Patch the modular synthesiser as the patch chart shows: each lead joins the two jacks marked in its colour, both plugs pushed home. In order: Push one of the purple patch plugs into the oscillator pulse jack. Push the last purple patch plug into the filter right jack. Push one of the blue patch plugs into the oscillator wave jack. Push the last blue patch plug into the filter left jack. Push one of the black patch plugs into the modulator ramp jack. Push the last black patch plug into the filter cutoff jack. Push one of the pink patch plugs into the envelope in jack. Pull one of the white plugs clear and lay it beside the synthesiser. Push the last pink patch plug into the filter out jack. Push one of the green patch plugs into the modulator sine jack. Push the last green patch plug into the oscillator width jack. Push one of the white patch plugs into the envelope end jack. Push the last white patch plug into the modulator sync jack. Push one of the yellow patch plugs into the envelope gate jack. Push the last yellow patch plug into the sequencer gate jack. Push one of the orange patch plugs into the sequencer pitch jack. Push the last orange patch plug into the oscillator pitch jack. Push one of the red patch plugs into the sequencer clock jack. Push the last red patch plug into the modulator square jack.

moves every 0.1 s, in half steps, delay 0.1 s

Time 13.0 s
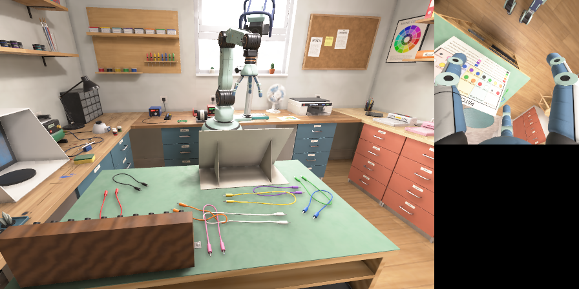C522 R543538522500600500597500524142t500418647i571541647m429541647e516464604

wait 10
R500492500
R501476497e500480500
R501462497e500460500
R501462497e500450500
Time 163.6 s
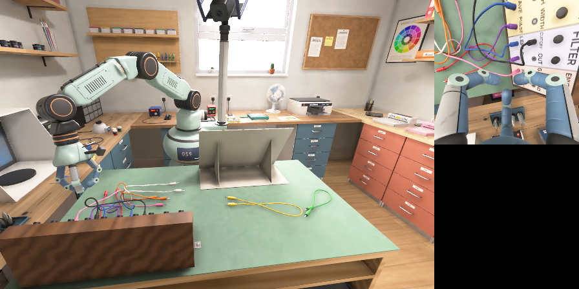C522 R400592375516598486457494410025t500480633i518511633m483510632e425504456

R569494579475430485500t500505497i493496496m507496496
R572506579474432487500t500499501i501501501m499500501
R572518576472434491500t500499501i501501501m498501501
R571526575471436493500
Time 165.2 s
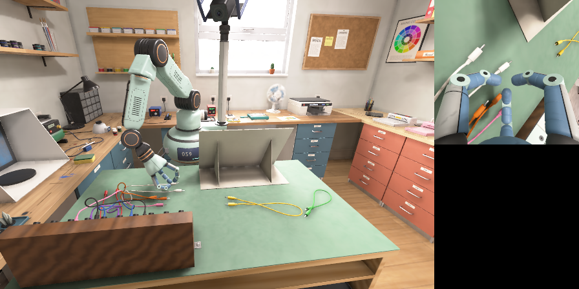C522 R455621424556583505548472417020t500482633i516509633m484509632e436492460

hold
hold
R509512506500504500500
R517524510500506500500
R517528510500506500500
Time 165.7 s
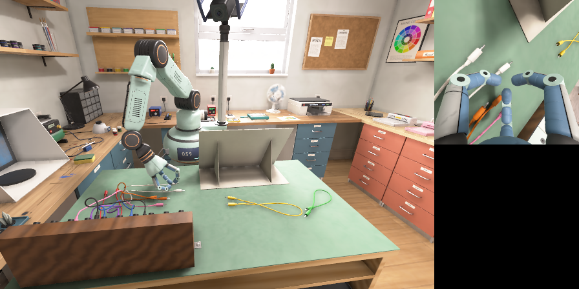C522 R456622425556583504548473417020t500482633i516509633m484509632e436494459

R511526509
R506524505500502500500
R503520501
R500518500
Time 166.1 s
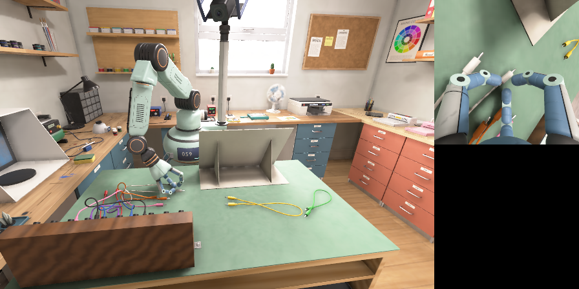C522 R459628427556583503545473415020t500482633i516509633m484509632e436497457

R500518500
R500512500
hold
hold
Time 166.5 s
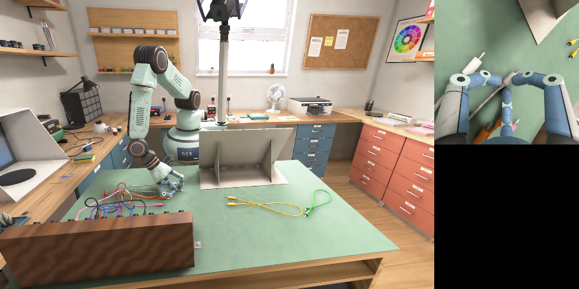C522 R458631427556583503545473415020t500483632i516509633m485510632e436499455

Rt500504501i495498500m503497501
hold
Rt500504501i495497500m503497500
Rt500504501i495497500m504496500
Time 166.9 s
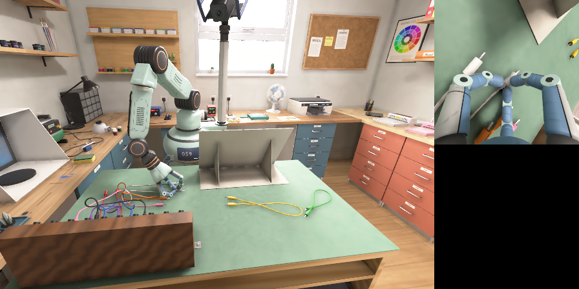C522 R458631427555583503545473415013t500486632i512508633m487509633e436499456

R502504499499500498500t500504500i500499500m504496500
Rt500505500m504497500
Rt500501499i498499499m501499499
Rt500503497i494497497m504497496
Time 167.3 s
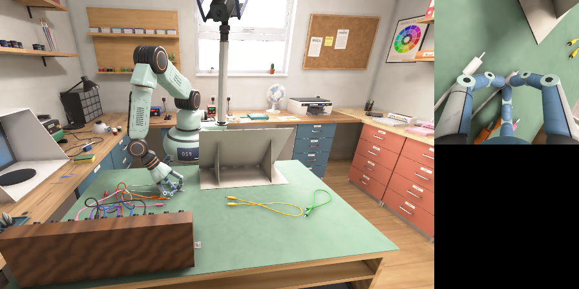C522 R458631427556583503545472415009t500489634i513507633m490507634e436499456

Ri493496496m505496495
hold
Rt500504497i495497498m505497496
Ri497499500
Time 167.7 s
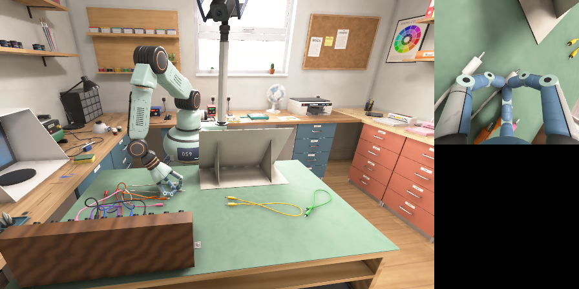C522 R458631427556583502545472415007t500488633i510506631m490506633e436499455

hold
hold
Ri499499501m505496496
hold
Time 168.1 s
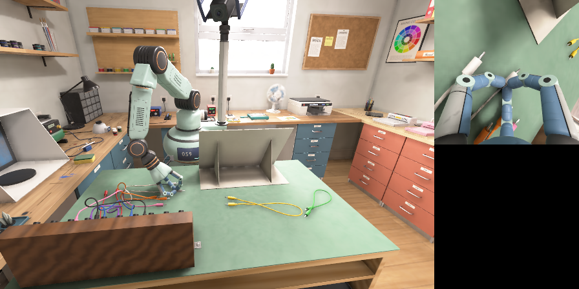C522 R458631427556583502545472415007t500489633i509505630m490506633e436499455

R509498499498498501500
R524484496496494501500
R542464490493490500500m504496496
R557446484491484501500i497498498m504497497
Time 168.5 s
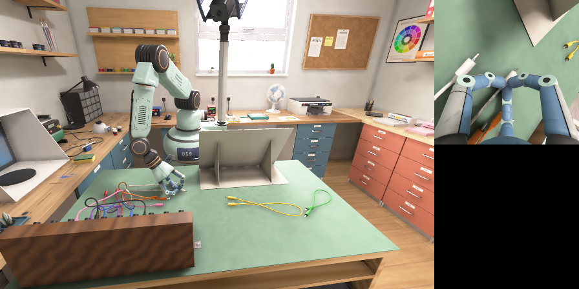C522 R462629426555583502547471417005t500489632i509505632m491506632e437497456

R563434475488484501500
R559428462488490501500
R543430446488496501500
R521434429488504501500
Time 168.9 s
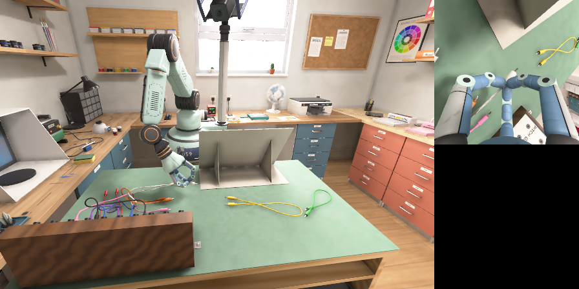C522 R474614419554584500555465424004t500489632i508504630m491506633e447488461

R497444419491510501500
R480452414493514500500
R473458412493518500500
R477458411491518501500t500504498i498499499m505496496
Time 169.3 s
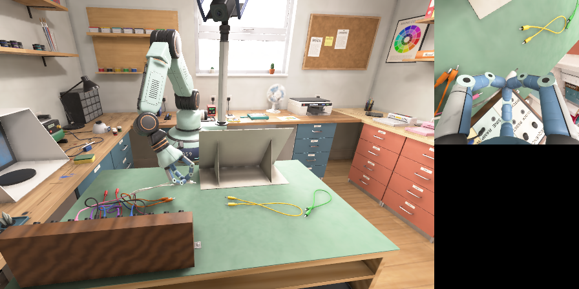C522 R473603401553584491550461423004t500489632i508504630m491506633e450484464

R500452430493512500500m504497497
R540448467499504498500m505496496
R573450503505500497500m505497497
R585458528509498496500
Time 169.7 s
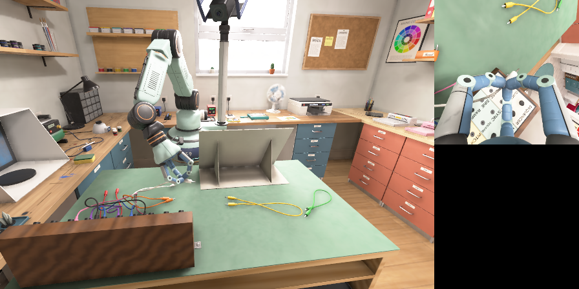C522 R477592390552584486544459420003t500490632i506504629m491506633e451484464

R587468542512496496500i499499500m505496496
R586472547513496498500m504496497
R587472549513496498500
R589472550513494498500
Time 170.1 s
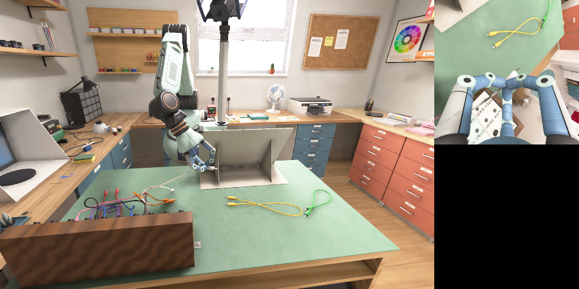C522 R496585399554584494545465418002t500490633i506503629m491506633e459478470

R589472550513494498500t500504498m505496496
R589472550513494498500
R590470549512490499500
R587472549509486499500
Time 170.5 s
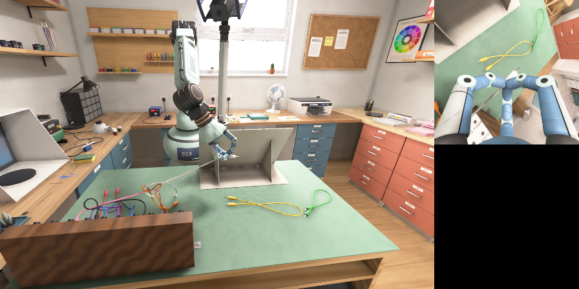C522 R515579411554584504549473417002t500490633i506503630m491506633e467474475

R585472548503484498500
R581474546499484496500
R570478541498484497500
R555484530498486497500
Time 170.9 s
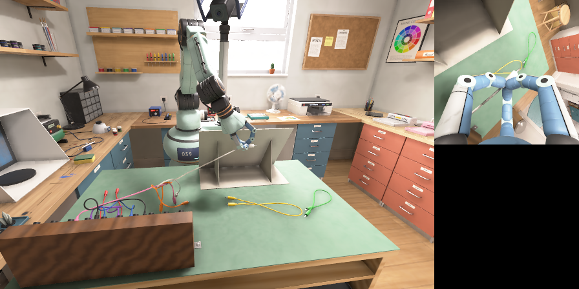C522 R533573421554583512558474423002t500490633i506503629m491506633e473472480

R534488518498492497500
hold
hold
hold
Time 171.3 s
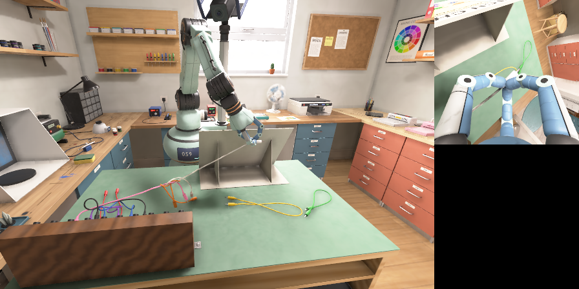C522 R539571424555583514561472426002t500490633i506503630m491506633e476471482

Rt500505497i498499499m506495495
hold
Ri497498499m507495495
hold
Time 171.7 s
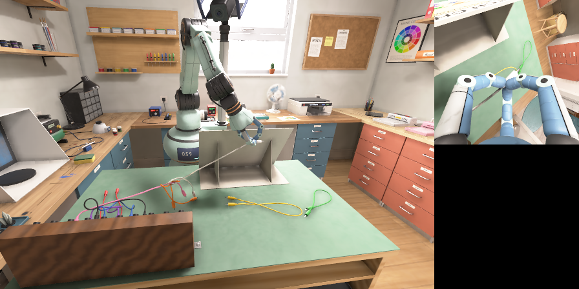C522 R538571424555583514561472426002t500490633i506503630m491506633e476471482

hold
Rt500506496
hold
hold
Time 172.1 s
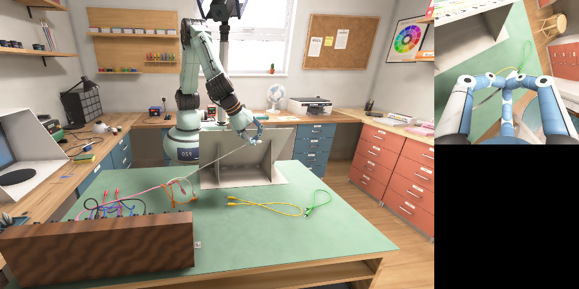C522 R538571424555583514561472426002t500490633i505503630m491506633e476471482

Rt500504497i499500500m505496496
Rt500505497i499499499m506495495
Ri498499499m507495495
hold
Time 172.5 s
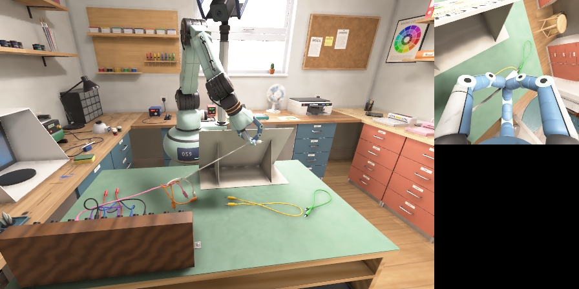C522 R538571424555583514561472426002t500490633i505503630m491506633e476471482

Ri499499500m505495496
hold
hold
hold
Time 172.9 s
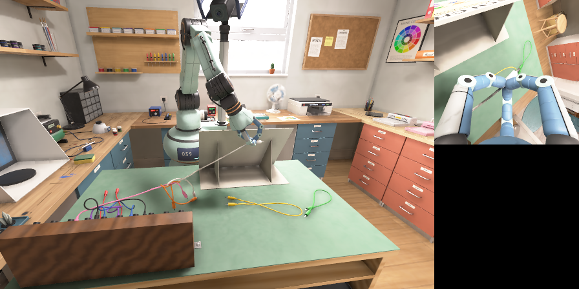C522 R538571424555583514561472426002t500490633i505503630m491506634e476471482

hold
hold
hold
hold
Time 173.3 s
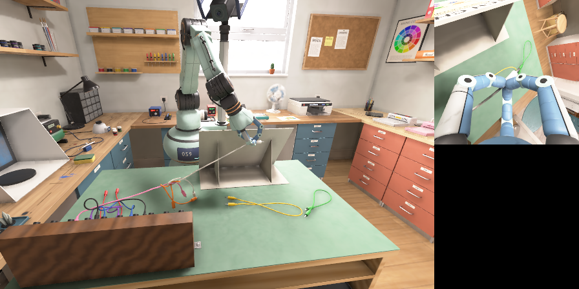C522 R538571424555583514561472426002t500490633i505503630m491506634e476471482

hold
hold
hold
hold
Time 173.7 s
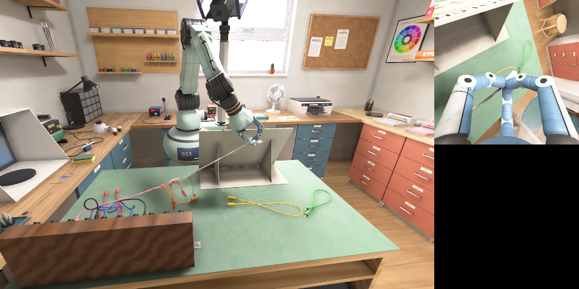C522 R538571424555583514561472426002t500490633i505503630m491506634e476471482

hold
hold
hold
hold
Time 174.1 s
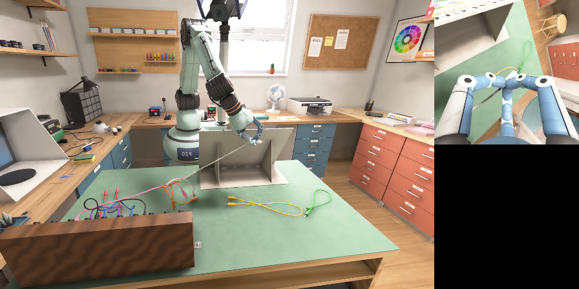C522 R538571424555583514561472426002t500490633i505503630m491506634e476471482

hold
hold
R518496505
R535490508
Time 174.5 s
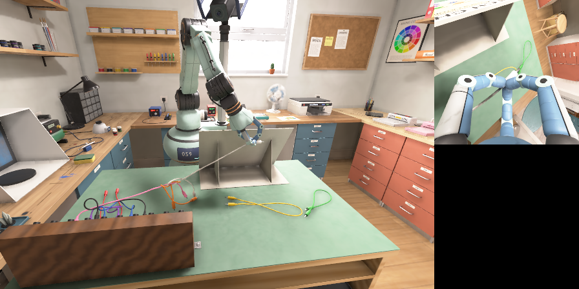C522 R539571424555583514561472426002t500490633i505503630m491506634e476471482

R543486509
R543486509
R544486511
R544486511
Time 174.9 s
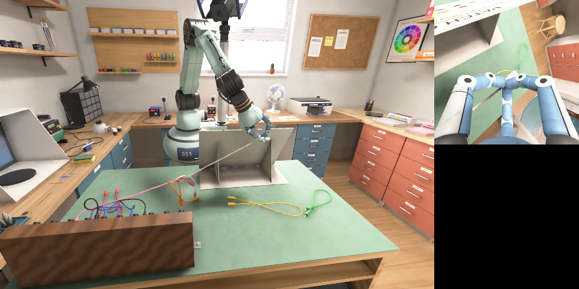C522 R548568426555583514561472426002t500490633i505503630m491506634e479471483

R544486511
R543488509
R543488509
R544486511
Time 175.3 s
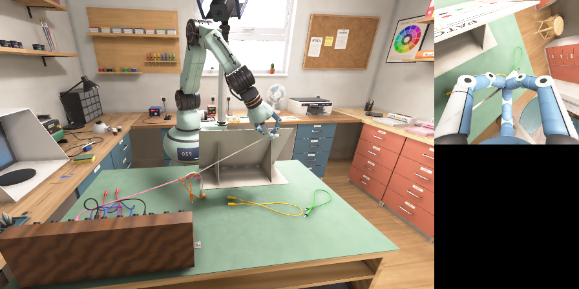C522 R557565428555583514561472426002t500490633i505503630m491506634e482472484

R544484511i498499499m507495495
R544486511t500506496m508495494
R547486511i497498498
R547488511
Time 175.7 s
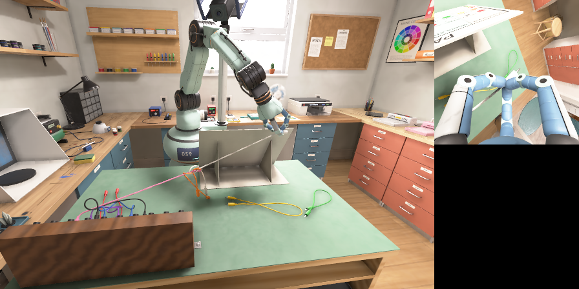C522 R566562430554583514561472426002t500490633i505503630m491506634e485472485

R544488511
R536490509
R523492506500498500500
hold
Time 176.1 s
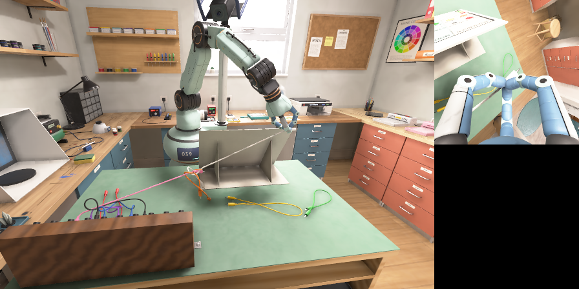C522 R573560432554583514561472426002t500490633i505503630m491506634e489473485

hold
hold
hold
hold
